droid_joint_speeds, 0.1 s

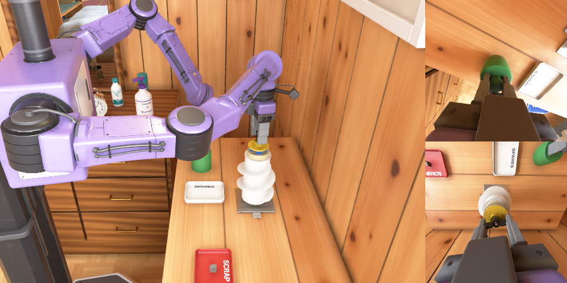R joints 85 5 103 57 38 120 9, 594 -3 250, 0 0 -100, -2 100 0, 43. L joints 116 38 33 109 -65 -54 76, 455 218 89, 0 -1 -100, 8 -100 1, 28. Torso joints 765. Camera 284 -879 795, 16 84 -52, 98 -19 0

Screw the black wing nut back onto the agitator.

[-0.18, -0.05, 0.33, 0.01, -0.49, 0.25, 1.95, 0.65, 0.00, 0.00, 0.00, 0.00, 0.00, 0.00, 0.00, 1.00, -0.001]
